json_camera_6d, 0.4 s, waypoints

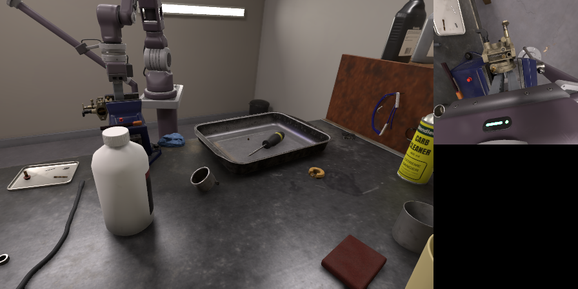R -296 -106 736, -6 91 42, -42 -40 81, 11. Camera 1256, 3 -89 -46
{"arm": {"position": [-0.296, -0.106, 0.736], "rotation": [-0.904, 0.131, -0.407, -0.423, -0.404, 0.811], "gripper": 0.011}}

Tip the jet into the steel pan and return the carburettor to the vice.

{"arm": {"position": [-0.296, -0.107, 0.738], "rotation": [-0.905, 0.130, -0.406, -0.422, -0.409, 0.809], "gripper": 0.000}}
